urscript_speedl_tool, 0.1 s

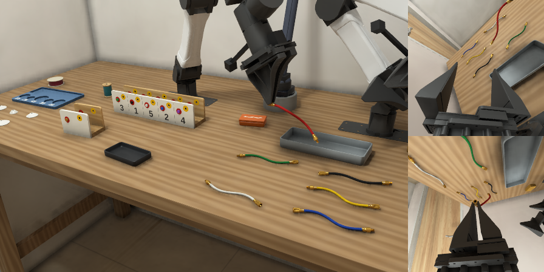R 124 305 821, 35 83 -44, 75 3 66, 7. L 349 295 816, -66 44 -61, -25 64 73, 75. Camera 459, -2 43 90, 100 5 0

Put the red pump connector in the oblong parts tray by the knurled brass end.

speedl(in_tool([-0.037, 0.222, 0.016, 0.08, 0.08, 0.14]), a=5) # right
rq_move(255) # right
speedl(in_tool([0.000, 0.000, 0.000, 0.00, 0.00, 0.00]), a=5) # left
rq_move(0) # left
